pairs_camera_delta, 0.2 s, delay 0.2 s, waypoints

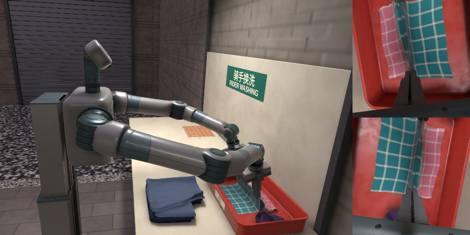R 391 374 1194, 19 88 44, 95 -27 13, 3. L 352 319 1374, 24 95 22, -95 27 -13, 3. Base. Camera 775, 4 -96 -29

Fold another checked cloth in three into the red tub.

R: position x=-13 y=+28 z=+5 rotation rx=+0.4 ry=+0.5 rz=+0.4 grip=-1 | L: position x=-13 y=+27 z=+7 rotation rx=-0.2 ry=-0.2 rz=+0.1 grip=+2 | base forward=+0 left=+0 turn_left=+0.0
